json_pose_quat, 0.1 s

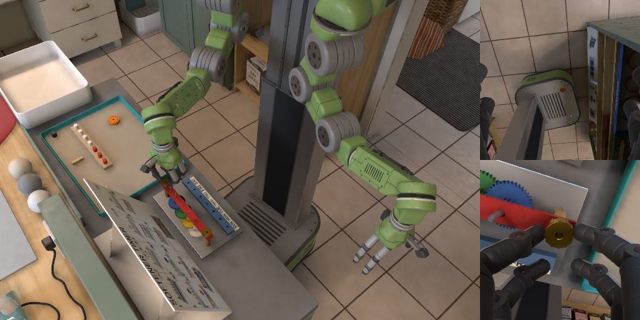R 457 -54 89, 0 0 -100, 16 -99 0, 24, tips 19 -20 147, 18 20 147, -18 18 146, -18 -18 147. L 246 555 125, 0 0 -100, 96 -29 0, 126, tips 18 74 147, 18 -74 147, -18 -74 147, -18 74 147. Base. Camera 905 618 1135, -48 -42 -77, -68 73 2
{"right": {"position": [0.457, -0.054, 0.089], "rotation": [0.002, 0.997, 0.081, -0.001], "gripper": 0.024, "thumb": [0.019, -0.020, 0.147], "index": [0.018, 0.020, 0.147], "middle": [-0.018, 0.018, 0.146], "ring": [-0.018, -0.018, 0.147]}, "left": {"position": [0.246, 0.555, 0.125], "rotation": [0.000, -0.803, -0.596, 0.002], "gripper": 0.126, "thumb": [0.018, 0.074, 0.147], "index": [0.018, -0.074, 0.147], "middle": [-0.018, -0.074, 0.147], "ring": [-0.018, 0.074, 0.147]}, "base": [0.000, 0.000, 0.000]}

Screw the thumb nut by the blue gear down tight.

{"right": {"position": [0.458, -0.045, 0.088], "rotation": [0.002, 0.984, -0.179, -0.002], "gripper": 0.005, "thumb": [0.019, -0.012, 0.144], "index": [0.018, 0.008, 0.142], "middle": [-0.018, 0.009, 0.143], "ring": [-0.018, -0.007, 0.142]}, "left": {"rotation": [0.001, -0.803, -0.596, 0.002]}}
